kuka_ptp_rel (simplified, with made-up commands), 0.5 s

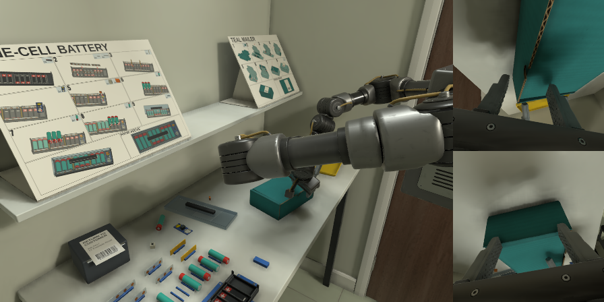R joints 79 29 -98 94 -50 3 63, 527 -78 76, 0 49 -87, -100 0 0, 83. L joints 70 28 -99 115 -37 -33 58, 470 15 73, 30 -55 -78, 93 -1 36, 56. Torso joints 771. Base. Camera -10 840 613, 67 -63 -39, -68 -73 0

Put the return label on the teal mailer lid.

R: PTP_REL {A1 7.38, A2 -4.12, A3 -1.95, A4 4.18, A5 -5.66, A6 -9.04, A7 7.43}
R: GRIP(12.9)
L: PTP_REL {A1 6.84, A2 9.85, A3 1.51, A4 8.94, A5 -4.41, A6 2.44, A7 3.16}
L: GRIP(21.6)
